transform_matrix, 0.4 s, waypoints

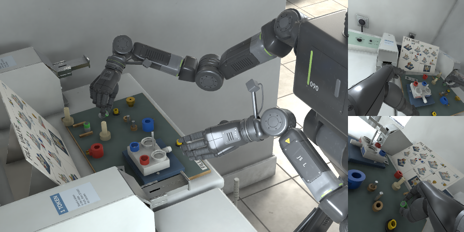R 539 -488 47, 27 16 -95, 72 62 31, 6, tips 15 32 124, 16 61 126, 7 44 66, -10 42 59, -21 40 53. L 429 -44 215, 7 -82 -57, -100 -8 0, 96, tips 15 12 123, 21 -106 124, 4 -106 125, -13 -107 122, -28 -104 102. Base. Camera 1008 991 1141, -35 -73 -59, -89 46 -3
right matrix: -0.634 0.723 0.274 0.539 0.771 0.617 0.156 -0.488 -0.056 0.310 -0.949 0.047; gripper: 0.006; thumb: 0.015 0.032 0.124; index: 0.016 0.061 0.126; middle: 0.007 0.044 0.066; ring: -0.010 0.042 0.059; little: -0.021 0.040 0.053
left matrix: 0.046 -0.997 0.069 0.429 -0.572 -0.082 -0.816 -0.044 0.819 -0.002 -0.574 0.215; gripper: 0.096; thumb: 0.015 0.012 0.123; index: 0.021 -0.106 0.124; middle: 0.004 -0.106 0.125; ring: -0.013 -0.107 0.122; little: -0.028 -0.104 0.102
base: 0.000 0.000 0.000

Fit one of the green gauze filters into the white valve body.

right matrix: -0.474 0.857 0.203 0.540 0.858 0.397 0.325 -0.487 0.198 0.329 -0.923 0.052; gripper: 0.000; thumb: 0.016 0.038 0.123; index: 0.016 0.055 0.124
left matrix: 0.045 -0.997 0.069 0.429 -0.572 -0.082 -0.816 -0.044 0.819 -0.002 -0.574 0.215
